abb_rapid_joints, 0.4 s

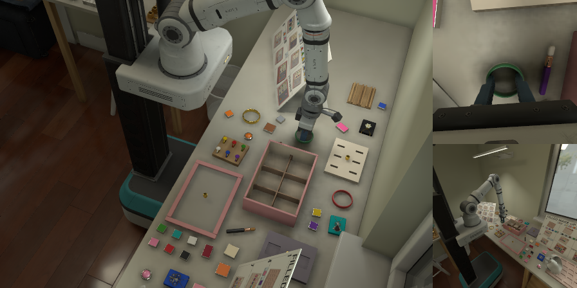R joints -5 54 116 -1 11 5, 505 35 16, -1 0 -100, 0 -100 0, 36. Torso joints 581. Base. Camera 608 -993 1279, -24 55 -80, 92 39 0
MoveAbsJ [-4.6,53.9,115.8,-0.8,11.0,5.4], vmax, fine, tool0;
g_MoveTo 35.8;
Set_torso [581.1];
Set_base [0.0,0.0,0.0];

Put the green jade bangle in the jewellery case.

MoveAbsJ [-2.6,43.9,118.8,-0.5,17.9,3.1], vmax, fine, tool0;
g_MoveTo 38.8;
Set_base [0.1,0.0,0.0];
